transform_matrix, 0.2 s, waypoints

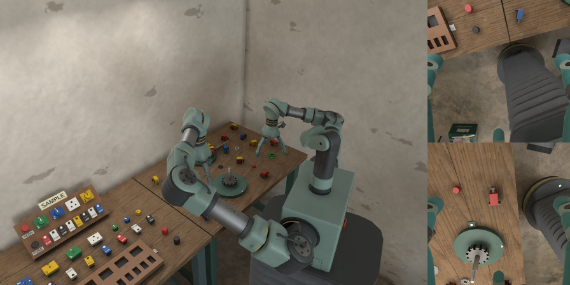R 361 -511 192, 1 5 -100, -57 82 4, 142, tips 0 -82 147, 71 41 147, -71 41 147. L 452 29 380, 0 0 -100, 0 -100 0, 142, tips 0 82 147, 71 -41 147, -71 -41 147. Base. Camera -61 844 1159, 40 -73 -55, -88 -47 -2
right matrix: -0.819 -0.573 0.007 0.361 -0.572 0.818 0.054 -0.511 -0.037 0.040 -0.999 0.192; gripper: 0.142; thumb: 0.000 -0.082 0.147; index: 0.071 0.041 0.147; middle: -0.071 0.041 0.147
left matrix: 1.000 0.001 -0.001 0.452 0.001 -1.000 0.002 0.029 -0.001 -0.002 -1.000 0.380; gripper: 0.142; thumb: 0.000 0.082 0.147; index: 0.071 -0.041 0.147; middle: -0.071 -0.041 0.147
base: 0.000 0.000 0.000

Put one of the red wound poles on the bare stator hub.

right matrix: -0.767 -0.642 -0.002 0.375 -0.642 0.767 -0.001 -0.507 0.002 0.001 -1.000 0.195
left matrix: 1.000 0.001 -0.001 0.452 0.001 -1.000 0.000 0.030 -0.001 0.000 -1.000 0.380
